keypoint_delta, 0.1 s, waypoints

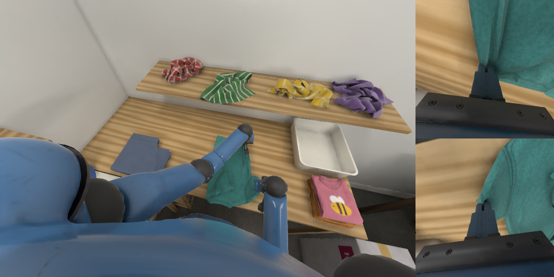R 266 731 206, 11 96 25, -97 4 24, 2. L 244 767 502, 25 93 28, -95 19 24, 3. Base. Camera 1576, 0 82 57, 100 0 0

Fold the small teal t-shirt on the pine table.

R481484498512496506503498509 L487499503513498498520492496 B500500500
